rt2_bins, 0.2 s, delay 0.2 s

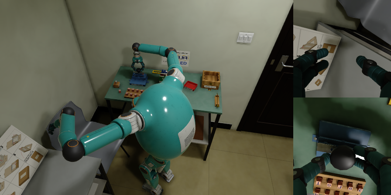R 522 -414 127, 0 0 -100, -77 -64 0, 37, tips 0 -27 146, 12 27 147, -12 26 147. L 445 469 223, 48 29 -83, -57 -62 -54, 48, tips 0 33 145, 12 -32 147, -12 -32 147. Base. Camera -491 703 1257, 46 -54 -70, -79 -61 -4

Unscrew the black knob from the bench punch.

0 128 128 128 128 128 151 215 128 128 128 128 128 128 128 127 128 128 128 128 128 128 128 157 128 128 128 128 128 128 128 128 128 128 128 128
